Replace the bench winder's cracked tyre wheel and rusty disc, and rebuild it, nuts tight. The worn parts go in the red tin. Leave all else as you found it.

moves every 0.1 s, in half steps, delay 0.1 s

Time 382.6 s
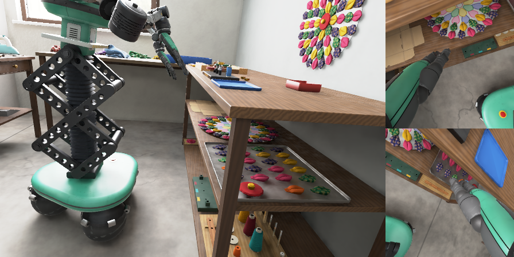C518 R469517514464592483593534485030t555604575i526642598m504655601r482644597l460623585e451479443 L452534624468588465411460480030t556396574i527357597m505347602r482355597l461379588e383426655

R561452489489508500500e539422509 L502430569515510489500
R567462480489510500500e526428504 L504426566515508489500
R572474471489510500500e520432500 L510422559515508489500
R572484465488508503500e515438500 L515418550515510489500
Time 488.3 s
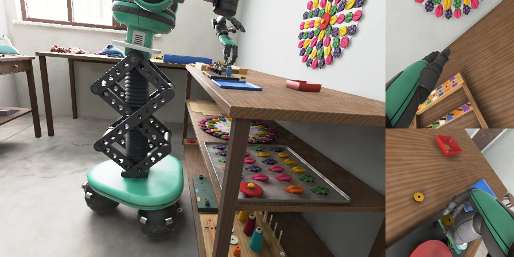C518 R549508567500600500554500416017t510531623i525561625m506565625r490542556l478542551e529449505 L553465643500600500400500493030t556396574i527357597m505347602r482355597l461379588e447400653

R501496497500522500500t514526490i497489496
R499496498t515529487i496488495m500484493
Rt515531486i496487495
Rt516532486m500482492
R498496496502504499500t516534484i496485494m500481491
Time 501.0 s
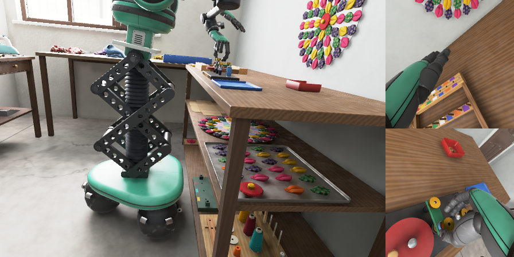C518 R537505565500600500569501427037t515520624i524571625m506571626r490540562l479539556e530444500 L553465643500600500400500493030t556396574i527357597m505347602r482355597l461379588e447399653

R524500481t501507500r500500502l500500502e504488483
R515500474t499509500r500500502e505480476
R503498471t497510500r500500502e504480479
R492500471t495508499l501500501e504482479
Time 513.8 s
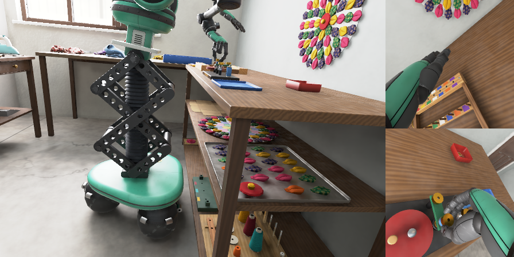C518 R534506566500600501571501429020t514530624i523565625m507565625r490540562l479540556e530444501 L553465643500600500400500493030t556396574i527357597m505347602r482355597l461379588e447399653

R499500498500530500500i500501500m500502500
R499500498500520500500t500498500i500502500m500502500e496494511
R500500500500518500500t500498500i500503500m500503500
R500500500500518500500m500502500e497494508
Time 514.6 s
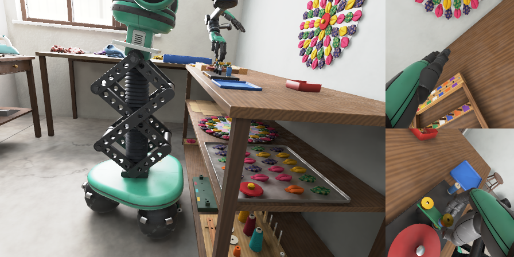C518 R534506565500600500533500406028t514526624i524569625m507569625r490540563l479540557e528441508 L553465643500600500400500493030t556396574i527357597m505347602r482355597l461379588e447399653

R492500506499514503500r500500502l500500502e476406536
R496498502500518500500t500499500e455364552
R501496497502520499500m500501500e453396542
R501496497502494499500
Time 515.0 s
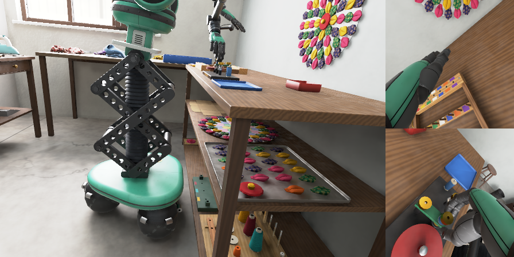C518 R534506566500600500521500402029t515525624i524569626m507569625r490540565l479539559e523425515 L554465643500600500400500493030t556396574i527357597m505347602r482355597l461379588e447399653

R501498497500440500500r500500501e518506471
R503498497500398500500e544540435 Le500500500
R501498497500384500500e550558415
R500496500501382497500e542556410
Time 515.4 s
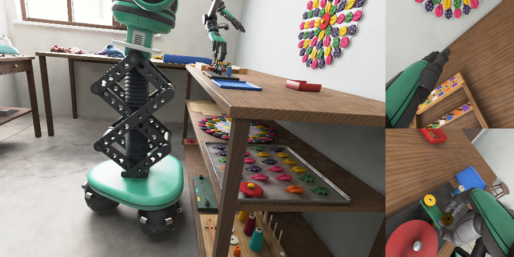C518 R534506565500600500555500416029t515525624i524569626m507570625r490540566l479540559e525422510 L553465643500600500400500493030t556396574i527357597m505347602r482355597l461379588e447399653

R501498502501382497500
R501498502501382497500
R498498501501384497500
R497498499500384500500t500504501i500494500m500496501e498478394
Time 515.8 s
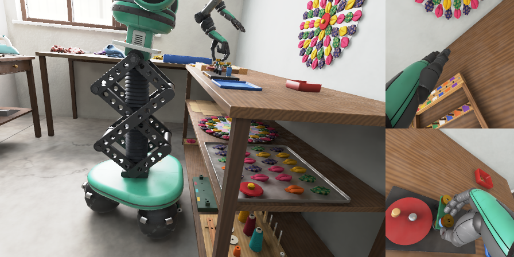C518 R534505566500600500600500490029t515525624i524569626m507570625r490540566l479540559e531427491 L553465643500600500400500493030t556396574i527357597m505347602r482355597l461379588e447399653

R499500498500382500500e489478400
R501498497502426499500t500505500m500495500
R501500497502520499500m500499499
R501502502501590502500t501508498i499496499m499496498r500500498l500500499e510516570
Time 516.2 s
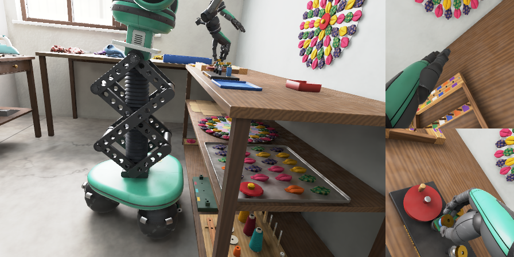C518 R534505565500600500579500561023t515528625i524565626m507567626r490540566l479540559e529423472 L553465643500600500400500493030t556396574i527357597m505347602r482355597l461379588e447399653

R499502503501616502500t502513496i498493497m499495497r500500497l500500497
R501502502500622500500t503514496l501500497e501526604
R500502500500622500500t504515496i499491498m500493498r500500497
R502500499500620500500r500500497l501501498e498592575
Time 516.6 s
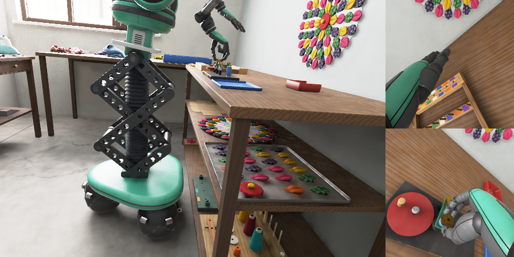C518 R534506565500600501600500490020t512529624i523564625m506565624r490540563l479540557e531428490 L553465643500600500400500493030t556396574i527357597m505347602r482355597l461379588e447399653

R501502497498620501500t506514496i499492498l500500498
R498502494497602503500t503507498i499497499m500495498r500500499l500500499e488550553
R496502495498562501500t501501500i499502500m500499499r500500501l500499501
R496502495498530501500t502499500i499502500m500501499r500500502e496496515
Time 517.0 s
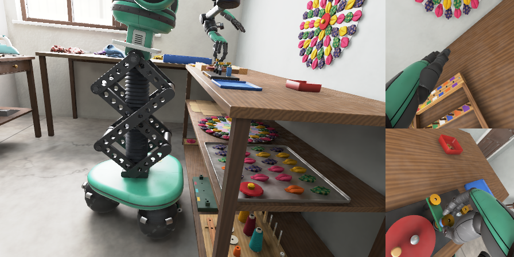C518 R535505566500600501560501420019t511530624i525562625m506566625r490540561l479540555e530443504 L554465643500600500400500493030t556396574i527357597m505347602r482355597l461379588e447399653

R497500497500520500500t502498500i499502500m500502500
R500500500500518500500t501498500i500502499m500503500e496492511
R500500500500518500500t501498500i500502499m500503500
R500500500500516500500t501498500i500502500m500501500e498494510
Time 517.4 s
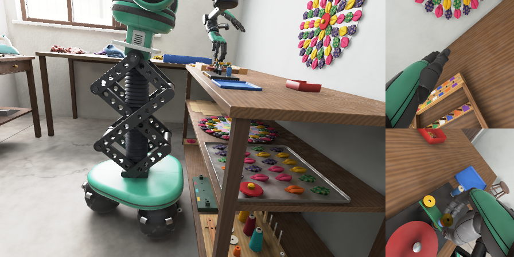C518 R534506565500600500543500410024t512527624i524566625m506568625r490540563l479539556e529442506 L553465643500600500400500493030t556396574i527357597m505347602r482355597l461379588e447399653

R498500501500516500500
R500498500500516500500t501498500i500502500r500500501l500500501
R502498499501516502500t501499500i500501500r500500502l500500502e498496505
R495500504499512503500t502499500i500501500e491460519
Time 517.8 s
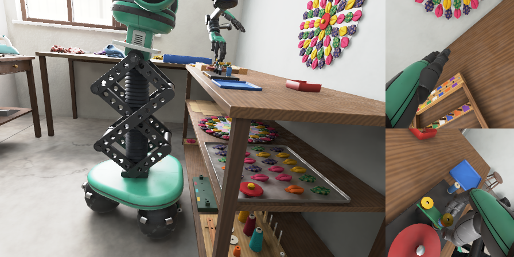C518 R534506565500600500532500405028t513525624i524568625m506569625r490540563l479539556e528442508 L553465643500600500400500493030t556396574i527357597m505347602r482355597l461379588e447399653

R488502507499512503500r500500502l500500502e470392546
R498500501500518500500e453364553
R505496496501522497500r500501501e456408539
R504494498502516499500e476460519
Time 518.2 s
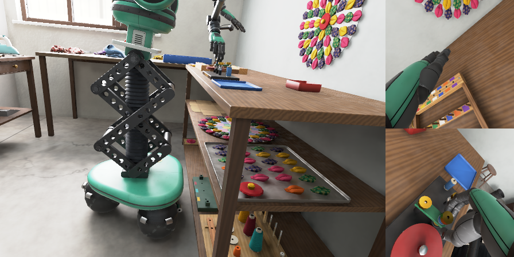C518 R534506566500600499521499402030t515524624i524570625m506569625r490540565l478539559e522423515 L554465643499600500400499493030t556396574i527357597m505347602r482355597l461379588e447399653

R500498500501508502500
hold
hold
hold
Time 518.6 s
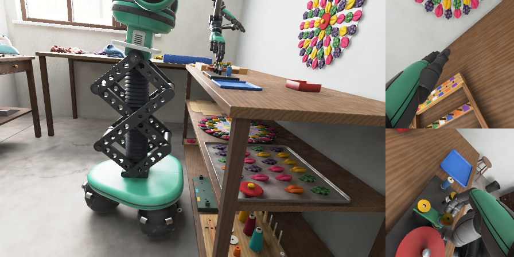C518 R534506565500600500513500401030t515524624i524569625m506569625r491540566l478539559e519418518 L554465643500600500400500493030t556396574i527357597m505347602r482355597l461379588e447399653

hold
R501500497500452500500e522516471
R500500496500406500500e542536440 Le498502501
R501498497500388500500e548552425
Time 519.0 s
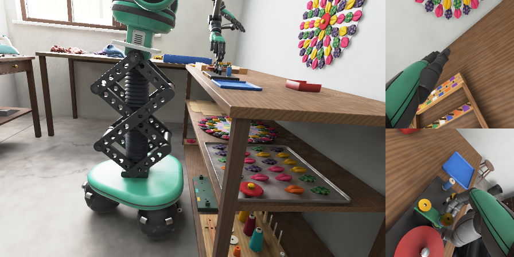C518 R534506565500600500527500404030t515524624i524569625m506569625r491540566l478539559e521420516 L553465643500600500400500493030t556396574i527357597m505347602r482355597l461379588e447399653

R500496500501388497500l501500501e545562413
R500498500503390497500e535548409
R500500500501390497500
R498500501499388498500
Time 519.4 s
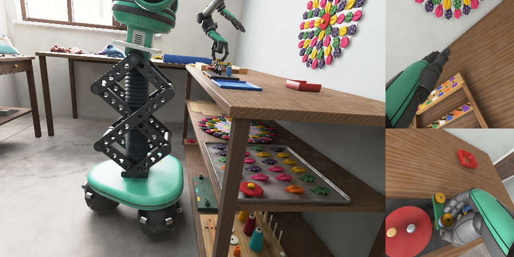C518 R534505565500600500590501456029t515524624i524569625m506569625r490541566l479539560e530431498 L553465643500600500400500493030t556396574i527357597m505347602r482355597l461379588e447399653

R497498499499394498500t500502500i500498500m500498500
R499498498502434499500t500504500i500496500m500496500
Ri500496500
R500500500500496500500t500504500i500495500m500496500
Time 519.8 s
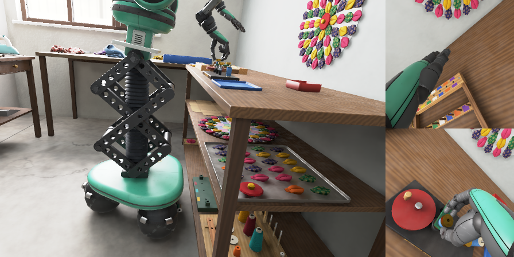C518 R534505565500600500597500524026t515526624i524567625m506567625r491541566l479539560e531428481 L553465643500600500400500493030t556396574i527357597m505347602r482355597l461379588e447399653

R498500501500500500500t500503500i500495500m500501500
Rt501508498i499496499m500496499
Rt504528489i498487495m499486494r500500498l500500498
R500500500t505538482i497482492m499480491r500500497
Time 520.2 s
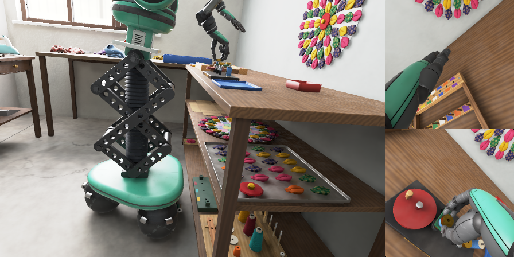C518 R534505565500600500597500526020t515530624i524563625m507566625r491541566l479539560e531428481 L553465643500600500400500493030t556396574i527357597m505347602r482355597l461379588e447399653

R500500500500502500500t505535483l500500497e499496507
R500500500500516500500t505536483i497482493m499480491r499500497l501500497e500496515
R501498502500530500500r499500497
R501500502500536500500t505537482i496482493m498479490l501500498
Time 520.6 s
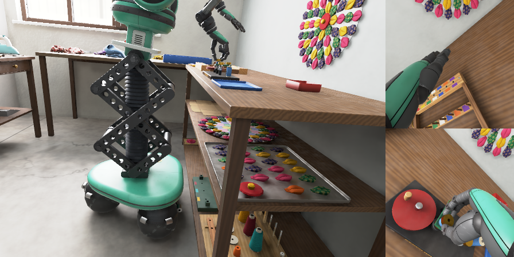C518 R534505566500600500598500518017t514531623i525561624m507565625r490540562l479539556e531427482 L553465643500600500400500493030t556396574i527357597m505347602r482355597l461379588e447399653

R501500502500534500500t507539480m498477489r500500497l500500498
R500500500500522500500
Rt511538481m502478490r500501497l500500498
Rt512535483i497484493m504481491l500501498
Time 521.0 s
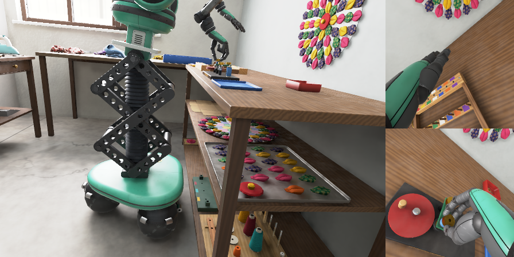C518 R534505566500600500600500498015t509532623i524560624m501563624r490540559l479539554e531429488 L553465643500600500400500493030t556396574i527357597m505347602r482355597l461379588e447399653

Rt512533485i497485494m503482492r500501498
R501500502500504500500t511537482i496483493m500480490r500501498
R503500501498516501500t511542477i496479491m501477488r500501499l500501499
R503500501501526502500t512543475r500501499e497500523
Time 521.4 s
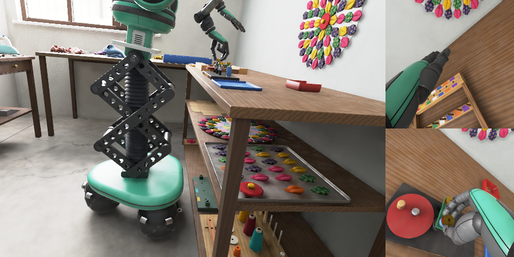C518 R534505566501600500600499496016t511532623i525561625m504564625r490541557l478540552e531429488 L553465643500600500400500493030t556396574i527357597m505347602r482355597l461379588e447399653

R501500502500520500500m500476487r500502499l500501499
R502500504500508500500t513542477i492482492m498477488
Rt513539479i491484492m498478488
Rt513537481i492484493m497480490
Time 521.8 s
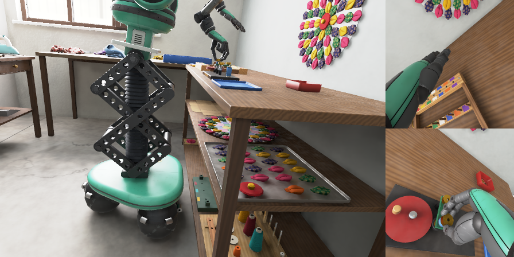C518 R534505565500600500599500484015t511532623i528559624m510565625r490543556l478542551e531429492 L553465643500600500400500493030t556396574i527357597m505347602r482355597l461379588e447399653

R501500506500502500500t513535483i494484493m494481491
R500500504500516500500
R501500502500528500500t515535483m498480490
R503500501500520500500t516536482i495482492m500479490
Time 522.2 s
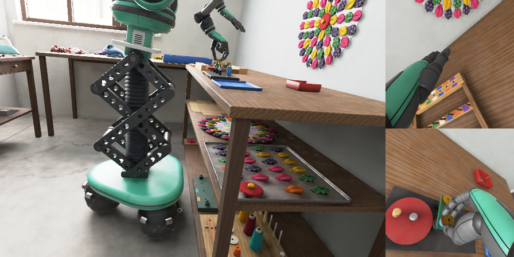C518 R534505566500600500597500477016t510532623i526560625m505565625r490543556l478542551e531430493 L553465643500600500400500493030t556396574i527357597m505347602r482355597l461379588e447399653

Rt517537481i495481492
hold
Rt517538480m499478489
R501500502500504500500
